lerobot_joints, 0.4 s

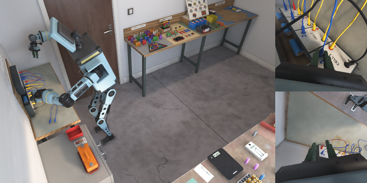R joints 95 88 -71 91 99 -85 -36, 424 -568 233, 20 16 -97, -62 78 0, 30. L joints 87 18 -89 83 46 -33 95, 601 -62 106, 52 -60 -60, -1 70 -71, 16. Torso joints 475. Base. Camera 435 1616 1432, -37 -63 -68, -85 52 -2
{"right_j1.pos": 94.7, "right_j2.pos": 88.2, "right_j3.pos": -70.6, "right_j4.pos": 90.5, "right_j5.pos": 98.5, "right_j6.pos": -85.1, "right_j7.pos": -35.9, "right_grip.pos": 28, "left_j1.pos": 86.5, "left_j2.pos": 18.4, "left_j3.pos": -89.0, "left_j4.pos": 82.9, "left_j5.pos": 46.3, "left_j6.pos": -32.9, "left_j7.pos": 94.7, "left_grip.pos": 14, "t1.pos": 475.3, "forward.pos": 0.0, "left.pos": 0.0, "turn_left.pos": 0.0}

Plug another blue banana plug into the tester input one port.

{"right_j1.pos": 94.3, "right_j2.pos": 88.7, "right_j3.pos": -70.6, "right_j4.pos": 93.7, "right_j5.pos": 98.4, "right_j6.pos": -84.1, "right_j7.pos": -34.9, "right_grip.pos": 28, "left_j1.pos": 86.5, "left_j2.pos": 20.6, "left_j3.pos": -88.1, "left_j4.pos": 86.8, "left_j5.pos": 44.8, "left_j6.pos": -34.7, "left_j7.pos": 96.3, "left_grip.pos": 21, "t1.pos": 475.3, "forward.pos": 0.0, "left.pos": 0.0, "turn_left.pos": 0.0}
